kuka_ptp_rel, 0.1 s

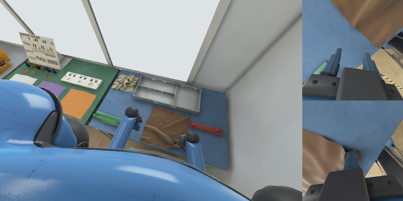R joints -15 -20 107 0 -87 75, 298 -155 18, 0 0 -100, -87 -50 0, 0. L joints -4 -18 118 0 -99 -56, 321 199 87, 0 0 -100, -86 -50 0, 54. Torso joints 806. Base. Camera 95 20 896, 49 15 -86, 29 -96 0

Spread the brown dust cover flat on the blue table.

R: PTP_REL {A1 0.00, A2 0.00, A3 -0.08, A4 0.00, A5 0.11, A6 0.00}
